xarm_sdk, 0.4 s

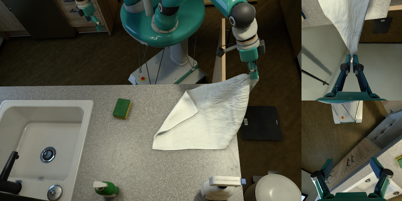R 435 59 1078, 0 0 -100, 0 100 0, 96. L 183 792 1112, -2 42 -91, -82 -53 -23, 5. Camera 701 983 1821, -22 -46 -86, -75 64 -15
right.set_servo_cartesian([435.2, 59.2, 1077.5, -180.0, -0.1, -180.0])
right.set_gripper_position(850)
left.set_servo_cartesian([183.2, 792.5, 1112.1, -165.9, 21.0, -52.1])
left.set_gripper_position(47)

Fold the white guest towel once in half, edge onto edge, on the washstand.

right.set_servo_cartesian([435.1, 59.1, 1077.6, -180.0, 0.0, -180.0])
left.set_servo_cartesian([195.2, 816.4, 1169.0, -154.7, 26.8, -47.7])
left.set_gripper_position(60)
